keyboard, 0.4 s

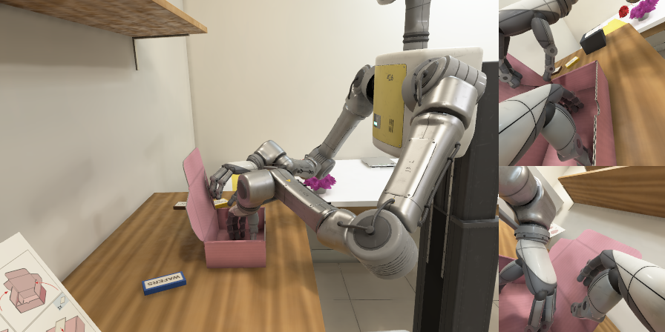R -91 357 1013, -46 80 -38, -62 -60 -51, 42, tips 14 22 134, 25 79 135, 6 81 136, -11 78 131. L -29 471 953, 1 100 3, 43 2 -90, 86, tips 10 1 134, 25 -102 135, 7 -102 136, -12 -103 131. Base. Camera 489, -1 25 97, 100 5 0

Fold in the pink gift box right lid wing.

R> d40 r7 w18 i3 q4 l2 middle 0 -1 0 ring 0 1 0 L> x3 thumb 0 -1 -1
